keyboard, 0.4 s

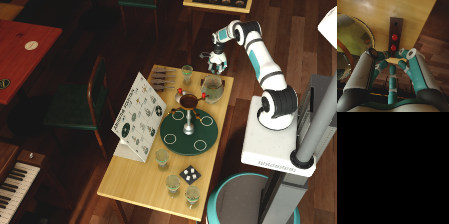R 230 1478 1507, 0 100 -2, 82 1 57, 28, tips 0 -22 147, 21 -7 147, 13 18 147, -13 17 147, -21 -6 147. Base. Camera 1609, -4 78 62, 100 5 0

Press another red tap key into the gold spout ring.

> d3 f43 w1 i1 e3 x1
